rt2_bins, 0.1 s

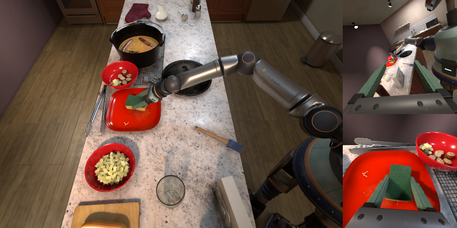R 307 -854 958, 45 -63 -63, -82 -57 -1, 55. L 392 47 1260, -41 -91 -7, -84 40 -36, 80. Camera 581 -348 1655, -40 -40 -83, -69 72 -2

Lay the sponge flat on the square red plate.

0 128 128 128 128 128 128 83 128 128 128 128 128 128 0
